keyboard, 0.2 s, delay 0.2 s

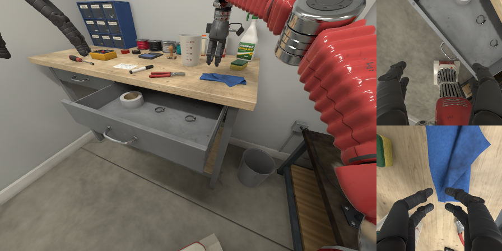R 120 165 638, -2 99 14, -38 12 -92, 22, tips 18 -19 146, 18 19 146, -18 19 146, -18 -19 146. L -306 59 306, 0 100 0, 93 0 36, 126, tips 18 74 147, 18 -74 147, -18 -74 147, -18 74 147. Camera 1131, 0 66 75, 100 0 0

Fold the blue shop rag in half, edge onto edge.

R> d14 r5 s29 k2 e8 x1
